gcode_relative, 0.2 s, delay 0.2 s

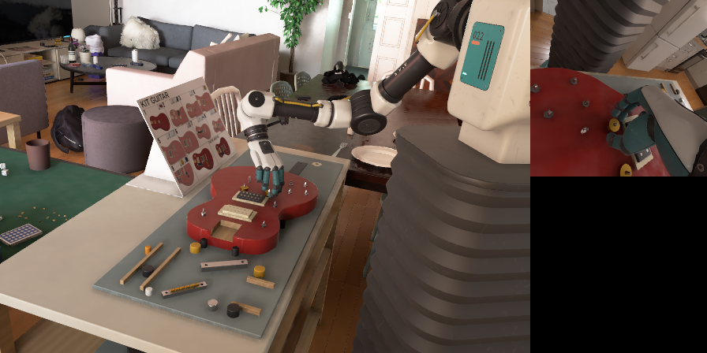R 342 -378 70, 0 0 -100, -35 94 0, 27, tips 15 25 125, 23 68 125, 7 68 125, -10 40 66, -21 39 60. Base. Camera 611 739 604, -20 -90 -40, -98 18 9

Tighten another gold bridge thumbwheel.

G91 G1 X0.0 Y0.0 Z0.0 A0.0 B0.0 C0.0 S16.2
M100 (thumb) 0.1 2.9 0.0
M100 (index) 0.0 -2.5 0.0
M100 (middle) 0.0 -3.2 0.0
